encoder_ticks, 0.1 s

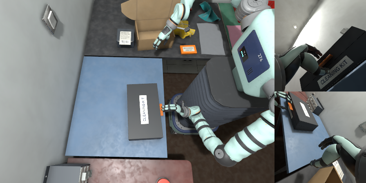R joints 79 86 -88 129 63 -38 57, 442 -215 162, 7 5 -100, 82 57 8, 52, tips 13 7 105, 17 72 105, 4 72 105. L joints 35 39 -89 97 -40 -122 160, 434 150 63, 98 4 -21, -21 0 -98, 47, tips 12 -10 104, 18 -69 105, 3 -70 105. Torso joints 265. Base. Camera 601 379 870, -2 -39 -92, -100 1 2
2945,3030,1043,3513,2767,1612,2693,52,13,7,105,17,72,105,4,72,105,2444,2487,1031,3152,1595,662,3868,47,12,-10,104,18,-69,105,3,-70,105,265,0,0,2048

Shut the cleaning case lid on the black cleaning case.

2945,3029,1044,3513,2766,1613,2694,81,13,-10,104,17,87,105,4,89,105,2429,2497,1028,3182,1585,651,3858,79,13,9,104,18,-87,105,3,-87,105,265,0,0,2048
